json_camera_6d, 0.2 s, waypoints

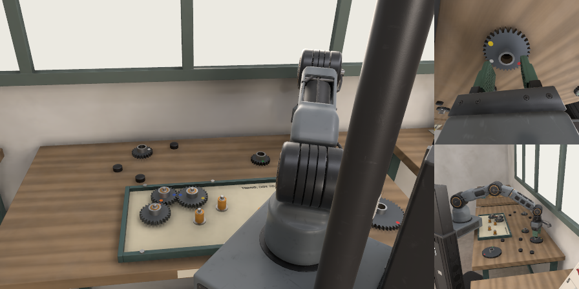R 303 -29 1339, -2 86 50, 86 28 -44, 49. Base. Camera 710, 2 -86 -51
{"arm": {"position": [0.303, -0.029, 1.339], "rotation": [0.518, -0.422, 0.744, 0.855, 0.276, -0.439], "gripper": 0.049}, "base": [0.000, 0.000, 0.000]}

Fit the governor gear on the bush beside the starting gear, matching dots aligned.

{"arm": {"position": [0.303, -0.019, 1.345], "rotation": [0.518, -0.427, 0.741, 0.855, 0.281, -0.435], "gripper": 0.049}, "base": [0.000, 0.000, 0.000]}
